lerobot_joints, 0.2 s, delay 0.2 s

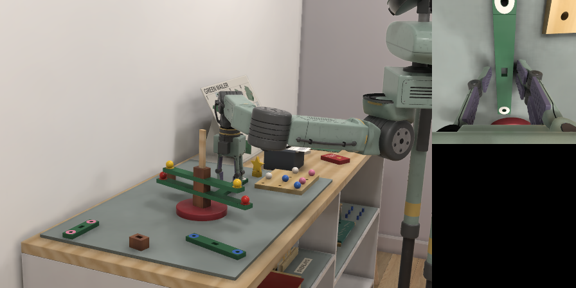R joints -37 98 87 114 82 89 36, 647 -158 33, 0 0 -100, -92 39 0, 44. Torso joints 609. Base. Camera 542 1618 585, 8 -97 -24, -100 -9 2
{"j1.pos": -36.6, "j2.pos": 98.0, "j3.pos": 87.4, "j4.pos": 113.7, "j5.pos": 81.6, "j6.pos": 89.4, "j7.pos": 35.5, "grip.pos": 37, "t1.pos": 609.2, "forward.pos": 0.0, "left.pos": 0.0, "turn_left.pos": 0.0}

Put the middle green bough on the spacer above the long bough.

{"j1.pos": -36.6, "j2.pos": 97.8, "j3.pos": 87.7, "j4.pos": 113.8, "j5.pos": 82.0, "j6.pos": 89.1, "j7.pos": 35.5, "grip.pos": 15, "t1.pos": 609.3, "forward.pos": -0.1, "left.pos": 0.2, "turn_left.pos": 0.0}
